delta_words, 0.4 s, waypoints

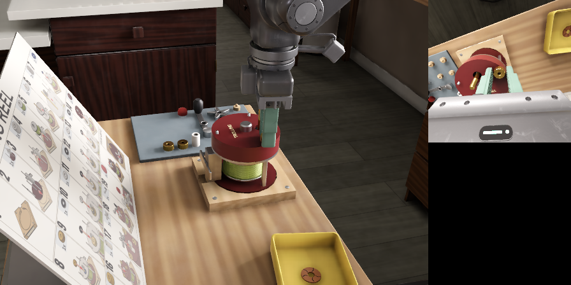R 88 391 654, 1 100 0, 2 0 -100, 26. Camera 515, 0 53 85, 100 -1 0

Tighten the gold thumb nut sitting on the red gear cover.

R right 0 cw 1 close 26
